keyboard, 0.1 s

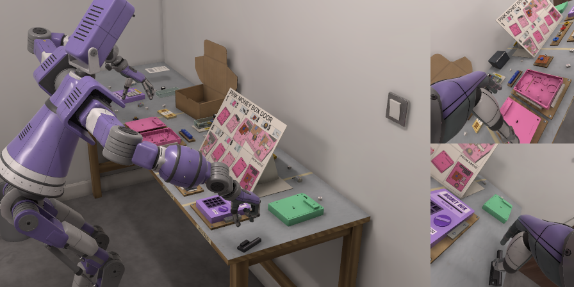R 91 1044 1594, 2 100 1, 87 -2 50, 20, tips 15 22 124, 15 72 126, 6 43 74, -10 41 66. L -340 951 2419, 0 100 0, -100 0 -2, 96, tips 15 12 123, 21 -106 124, 4 -106 125, -13 -107 122. Base. Camera 1122, 0 44 90, 100 0 0

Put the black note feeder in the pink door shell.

R> d4 f3 s13 q5
